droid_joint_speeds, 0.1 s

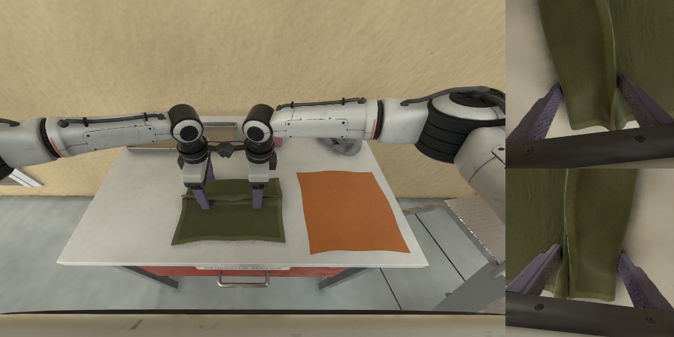R joints 84 12 -104 83 86 -74 -17, 461 -12 817, 0 1 -100, 100 0 0, 90. L joints 79 33 -97 96 80 -79 -26, 459 138 817, 0 0 -100, -100 0 0, 90. Torso joints 368. Base. Head 0 52. Camera 145 0 1330, 62 0 -79, 0 -100 0

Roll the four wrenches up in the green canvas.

[0.04, -0.01, -0.12, 0.04, 0.04, 0.10, 0.05, 0.21, -0.03, 0.01, -0.02, 0.04, -0.04, 0.03, 0.04, 0.21, 0.018, 0.000, 0.000, 0.00, 0.00, 0.00]
